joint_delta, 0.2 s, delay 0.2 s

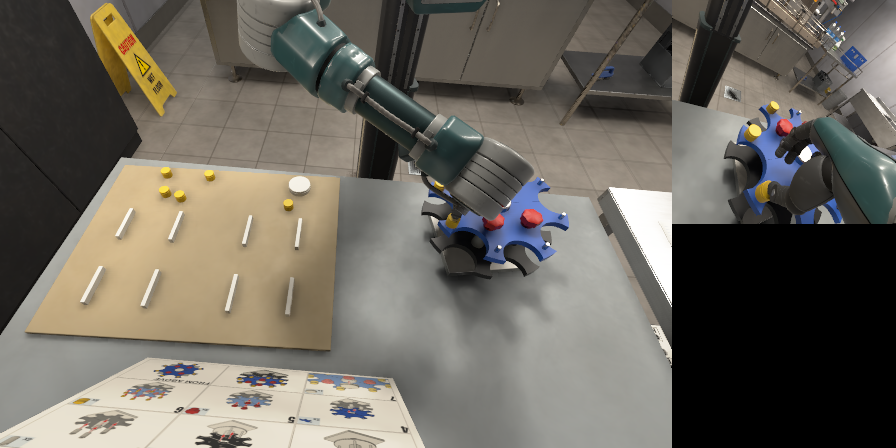R joints 84 34 -100 79 133 -80 -101, 481 -56 167, -9 10 -99, -72 68 13, 30, tips 15 24 124, 24 70 125, 6 70 125, -10 40 65, -21 39 58. Torso joints 824. Base. Camera 808 -357 611, -58 13 -81, 17 98 4

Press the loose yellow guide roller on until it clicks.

R473484498470490501480501t500499500i500500500m500499500r500499501l500500502 T499 B500500500
